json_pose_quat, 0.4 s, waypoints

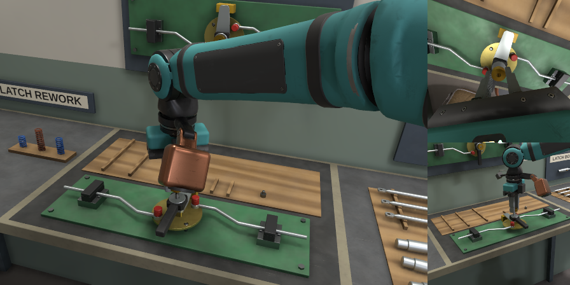R 389 373 92, 0 0 -100, 48 -87 0, 28. Camera -164 187 480, 87 18 -45, 23 -97 5
{"arm": {"position": [0.389, 0.373, 0.092], "rotation": [0.001, 0.968, 0.250, 0.000], "gripper": 0.028}}

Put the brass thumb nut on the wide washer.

{"arm": {"position": [0.389, 0.374, 0.080], "gripper": 0.018}}
